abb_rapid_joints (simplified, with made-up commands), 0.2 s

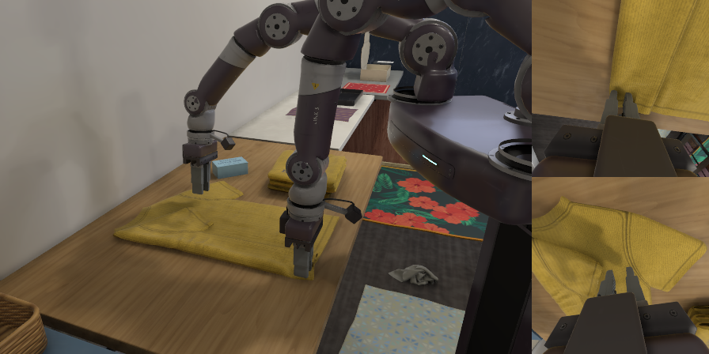R joints 20 64 25 50 11 41 -3, 549 -339 51, 5 11 -99, -43 -89 -12, 22. L joints -37 43 44 86 11 6 0, 330 -19 17, 0 -2 -100, -43 -90 2, 13. Torso joints 794. Base. Camera 457 640 504, -7 -91 -40, -100 8 0
T_ROB_R: MoveAbsJ [20.1,63.9,25.3,49.6,10.8,40.9,-2.5], v10, fine, tool0;
T_ROB_R: g_MoveTo 22.2;
T_ROB_L: MoveAbsJ [-36.8,43.3,44.1,85.8,10.7,6.0,0.3], v10, fine, tool0;
T_ROB_L: g_MoveTo 13.4;
Set_torso [794.3];
Set_base [0.0,0.0,0.0];

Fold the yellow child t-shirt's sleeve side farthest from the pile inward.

T_ROB_L: MoveAbsJ [-35.5,43.6,44.1,85.9,9.8,5.8,-0.1], v40, fine, tool0;
T_ROB_L: g_MoveTo 13.5;
